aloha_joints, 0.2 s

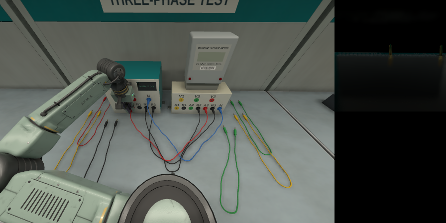R joints -83 95 74 113 -95 -93 -30, 667 197 65, 21 0 -98, -2 -100 -1, 11. Torso joints 597. Base. Head 0 46. Camera 237 0 488, 70 0 -72, 0 -100 0
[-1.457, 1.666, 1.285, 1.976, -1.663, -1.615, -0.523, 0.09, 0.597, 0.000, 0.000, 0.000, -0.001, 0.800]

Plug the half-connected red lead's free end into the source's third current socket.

[-1.459, 1.664, 1.284, 1.978, -1.664, -1.616, -0.514, 0.22, 0.597, 0.000, 0.000, 0.000, -0.002, 0.800]
